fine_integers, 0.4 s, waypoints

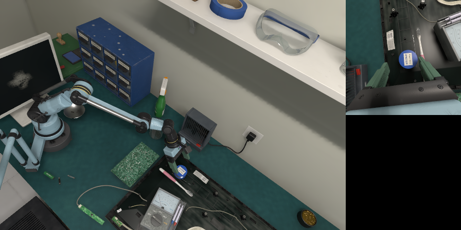R 581 -198 90, 37 -34 -87, -68 -73 0, 79. Camera 347 -627 1010, 19 60 -78, 98 -11 16
58150,-19800,8977,26706,-10448,7116,7900

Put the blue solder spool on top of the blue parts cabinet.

58167,-21412,7577,24315,-13972,6552,7900
